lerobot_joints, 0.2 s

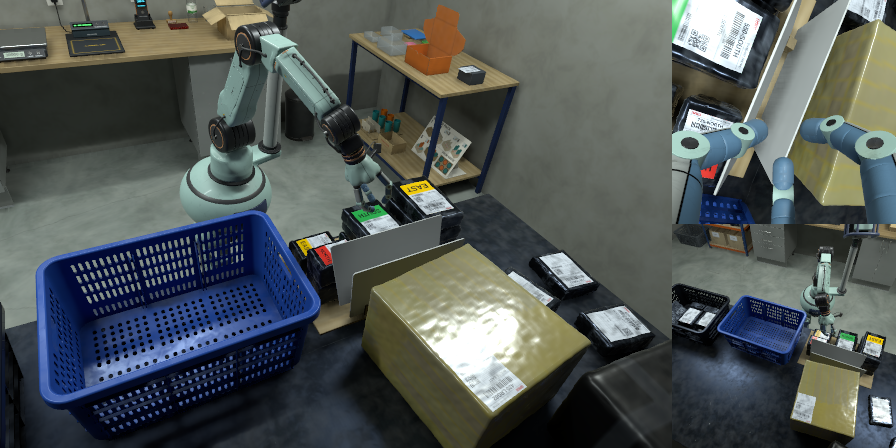R joints 2 13 92 26 52 5, 557 68 367, 32 33 -89, 91 -37 19, 30, tips 0 -23 146, 21 11 146, -20 11 147. Torso joints 283. Base. Camera 1164 -757 1104, -52 58 -63, 70 71 8
{"j1.pos": 1.8, "j2.pos": 13.2, "j3.pos": 91.5, "j4.pos": 25.7, "j5.pos": 51.8, "j6.pos": 4.6, "grip.pos": 21, "thumb_x.pos": 0.0, "thumb_y.pos": -23.0, "thumb_z.pos": 146.4, "index_x.pos": 20.7, "index_y.pos": 11.2, "index_z.pos": 146.1, "middle_x.pos": -20.2, "middle_y.pos": 10.9, "middle_z.pos": 146.6, "t1.pos": 282.9, "forward.pos": 0.0, "left.pos": 0.0, "turn_left.pos": 0.0}

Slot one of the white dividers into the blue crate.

{"j1.pos": -1.6, "j2.pos": 12.7, "j3.pos": 99.0, "j4.pos": 27.6, "j5.pos": 41.6, "j6.pos": -0.6, "grip.pos": 22, "thumb_x.pos": 0.0, "thumb_y.pos": -23.4, "thumb_z.pos": 146.4, "index_x.pos": 20.5, "index_y.pos": 11.3, "index_z.pos": 146.1, "middle_x.pos": -21.0, "middle_y.pos": 11.2, "middle_z.pos": 146.6, "t1.pos": 282.9, "forward.pos": 0.1, "left.pos": 0.0, "turn_left.pos": 0.0}
